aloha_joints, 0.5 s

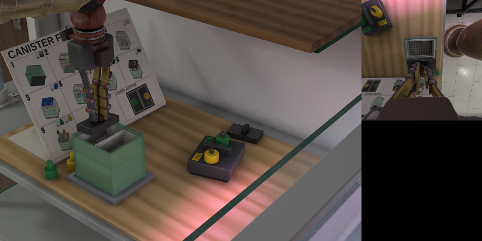R joints -22 11 10 81 0 77 98, 571 214 1039, 1 0 -100, -97 -23 -1, 11. Torso joints 21. Base. Camera 23 -817 1681, 53 69 -50, 79 -61 0
[-0.375, 0.191, 0.177, 1.413, 0.000, 1.350, 1.716, 0.08, 0.021, 0.000, 0.000, 0.000]

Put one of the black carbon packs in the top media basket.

[-0.323, 0.173, 0.190, 1.439, 0.107, 1.306, 1.636, 0.00, 0.021, 0.000, 0.000, 0.000]
